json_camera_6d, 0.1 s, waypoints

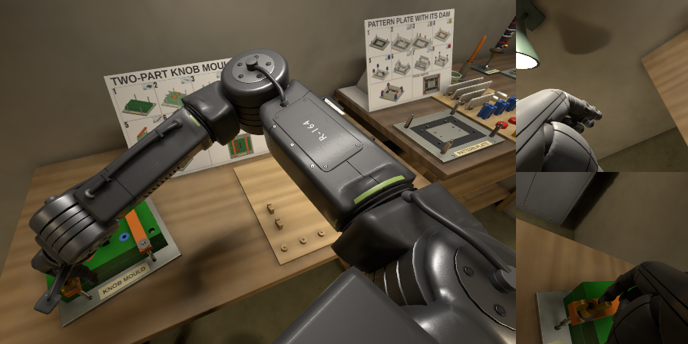R -319 185 427, 0 70 71, -98 -13 12, 32, tips 12 9 105, 14 70 106, 5 37 63, -8 34 55, -18 33 50. L -531 104 163, 0 70 72, 62 56 -55, 81, tips 13 10 103, 18 -89 104, 3 -90 105, -11 -90 102, -24 -88 86. Base. Head -38 46. Camera 536, 0 -70 -72
{"right": {"position": [-0.319, 0.185, 0.427], "rotation": [-0.179, 0.703, -0.688, -0.984, -0.128, 0.124], "gripper": 0.032, "thumb": [0.012, 0.009, 0.105], "index": [0.014, 0.070, 0.106], "middle": [0.005, 0.037, 0.063], "ring": [-0.008, 0.034, 0.055], "little": [-0.018, 0.033, 0.050]}, "left": {"position": [-0.531, 0.104, 0.163], "rotation": [0.784, -0.443, 0.434, 0.620, 0.561, -0.548], "gripper": 0.081, "thumb": [0.013, 0.010, 0.103], "index": [0.018, -0.089, 0.104], "middle": [0.003, -0.090, 0.105], "ring": [-0.011, -0.090, 0.102], "little": [-0.024, -0.088, 0.086]}, "base": [0.000, 0.000, 0.000], "head": [-0.669, 0.797]}

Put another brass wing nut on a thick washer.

{"right": {"position": [-0.289, 0.188, 0.424], "rotation": [-0.185, 0.708, -0.681, -0.983, -0.139, 0.122], "gripper": 0.031, "thumb": [0.012, 0.008, 0.105], "index": [0.013, 0.069, 0.106], "middle": [0.005, 0.037, 0.063], "ring": [-0.008, 0.035, 0.054], "little": [-0.017, 0.033, 0.049]}, "left": {"position": [-0.530, 0.103, 0.163], "rotation": [0.784, -0.443, 0.435, 0.621, 0.562, -0.547], "gripper": 0.081, "thumb": [0.013, 0.010, 0.103], "index": [0.018, -0.089, 0.104], "middle": [0.003, -0.090, 0.105], "ring": [-0.011, -0.090, 0.102], "little": [-0.024, -0.088, 0.086]}, "base": [0.000, 0.000, 0.000], "head": [-0.652, 0.797]}
